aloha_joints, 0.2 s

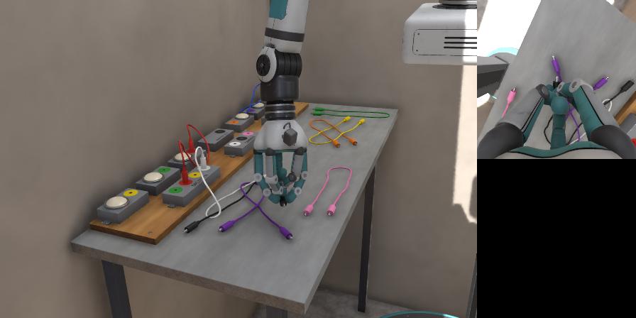R joints -39 49 119 72 19 -7, 350 337 66, -12 29 -95, 90 -37 -23, 19, tips 0 19 117, -3 2 131, 8 9 145, 15 -15 90, -11 -5 145. Torso joints 884. Base. Camera 78 1074 473, 41 -83 -38, -91 -42 -5
[-0.684, 0.855, 2.083, 1.253, 0.328, -0.117, 0.12, 0.000, 0.019, 0.117, -0.003, 0.002, 0.131, 0.008, 0.009, 0.145, 0.015, -0.015, 0.090, -0.011, -0.005, 0.145, 0.884, 0.000, 0.000, 0.000]

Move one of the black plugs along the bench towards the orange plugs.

[-0.642, 0.823, 2.124, 0.968, 0.343, -0.158, 0.10, 0.000, 0.025, 0.108, -0.014, 0.004, 0.120, 0.000, 0.002, 0.139, 0.012, -0.017, 0.093, 0.000, 0.001, 0.139, 0.884, 0.000, 0.000, 0.000]
